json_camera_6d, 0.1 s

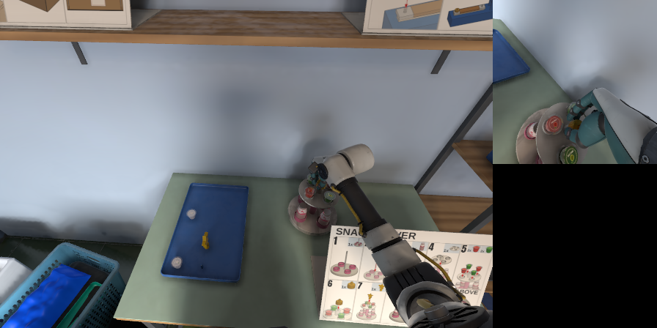R 244 62 817, 0 73 69, -21 -67 71, 14, tips 16 25 124, 23 51 124, 7 59 126, -10 40 62, -21 40 56. Base. Head -20 43. Camera 802, 0 -72 -69
{"arm": {"position": [0.244, 0.062, 0.817], "rotation": [-0.977, 0.143, -0.156, -0.211, -0.673, 0.709], "gripper": 0.014, "thumb": [0.016, 0.025, 0.124], "index": [0.023, 0.051, 0.124], "middle": [0.007, 0.059, 0.126], "ring": [-0.010, 0.040, 0.062], "little": [-0.021, 0.040, 0.056]}, "base": [0.000, 0.000, 0.000], "head": [-0.352, 0.752]}

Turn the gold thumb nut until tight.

{"arm": {"position": [0.245, 0.063, 0.817], "rotation": [-0.973, -0.155, 0.169, 0.230, -0.669, 0.707], "gripper": 0.003, "thumb": [0.016, 0.032, 0.123], "index": [0.023, 0.048, 0.124], "middle": [0.006, 0.049, 0.123], "ring": [-0.010, 0.040, 0.059], "little": [-0.021, 0.040, 0.054]}, "base": [0.000, 0.000, 0.001], "head": [-0.352, 0.752]}
